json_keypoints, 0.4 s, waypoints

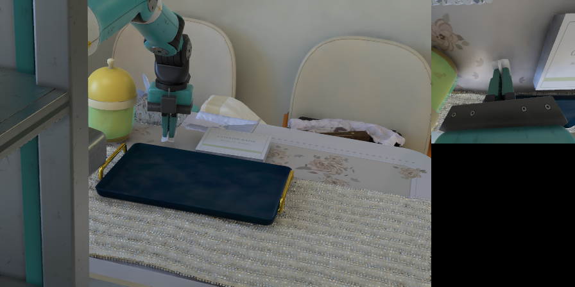R 844 -88 41, 0 0 -100, 23 -97 0, 3. Camera -562 -574 666, 88 24 -40, 29 -96 7
{"arm": {"points": [843.3, -87.6, 161.2, 840.9, -76.6, 41.1, 846.1, -99.0, 41.2]}}

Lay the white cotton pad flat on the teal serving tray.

{"arm": {"points": [749.5, -151.0, 201.5, 746.5, -138.6, 81.5, 752.3, -163.6, 81.6]}}
